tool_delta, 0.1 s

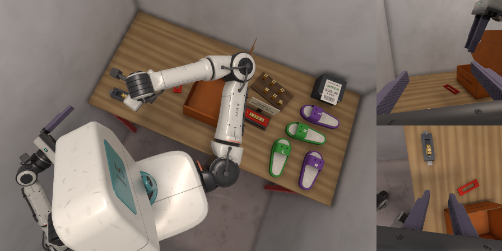R -152 799 307, -11 95 28, 63 -15 76, 38. L -389 818 215, 64 0 77, 76 -14 -64, 128. Base. Camera 1940, 0 97 23, 100 0 0

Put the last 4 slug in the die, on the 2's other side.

R455521456517504519500 L500500500500500500500 B500500500
